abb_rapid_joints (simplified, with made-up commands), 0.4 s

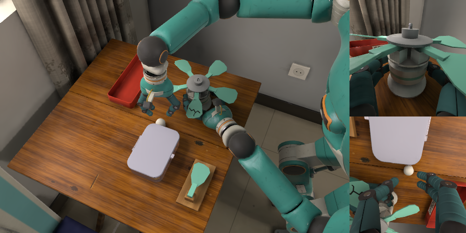R joints 104 43 -59 83 77 -96 69, 585 -74 714, 1 2 -100, 99 -15 1, 38, tips 0 -28 145, 12 27 146, -12 27 146. L joints 40 6 -33 106 -150 28 -113, 474 -169 678, 54 -83 -13, -84 -55 0, 69, tips 0 44 145, 12 -42 146, -12 -42 146. Torso joints 282. Base. Camera 460 446 1451, 9 -56 -82, -99 -9 -4
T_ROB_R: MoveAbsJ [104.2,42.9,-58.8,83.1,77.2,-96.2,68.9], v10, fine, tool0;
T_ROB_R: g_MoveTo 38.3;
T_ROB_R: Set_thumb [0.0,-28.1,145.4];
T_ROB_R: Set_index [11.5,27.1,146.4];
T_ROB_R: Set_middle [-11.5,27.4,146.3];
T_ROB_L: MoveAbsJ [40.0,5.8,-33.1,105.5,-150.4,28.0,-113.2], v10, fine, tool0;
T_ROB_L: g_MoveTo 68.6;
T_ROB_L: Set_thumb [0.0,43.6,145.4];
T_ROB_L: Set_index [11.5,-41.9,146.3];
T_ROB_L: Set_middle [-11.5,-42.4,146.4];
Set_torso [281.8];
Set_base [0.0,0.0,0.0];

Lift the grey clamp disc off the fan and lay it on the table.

T_ROB_R: MoveAbsJ [105.1,57.5,-56.0,103.2,87.1,-100.4,93.3], v300, fine, tool0;
T_ROB_R: g_MoveTo 39.2;
T_ROB_R: Set_thumb [0.0,-28.7,145.3];
T_ROB_R: Set_index [11.5,27.8,146.3];
T_ROB_R: Set_middle [-11.5,28.0,146.2];
T_ROB_L: MoveAbsJ [40.0,5.7,-33.0,105.6,-150.5,28.1,-113.3], v10, fine, tool0;
T_ROB_L: g_MoveTo 53.8;
T_ROB_L: Set_thumb [0.0,5.0,134.6];
T_ROB_L: Set_index [11.5,-10.3,139.6];
T_ROB_L: Set_middle [-11.5,-10.4,138.6];
Set_base [-0.1,0.0,0.0];
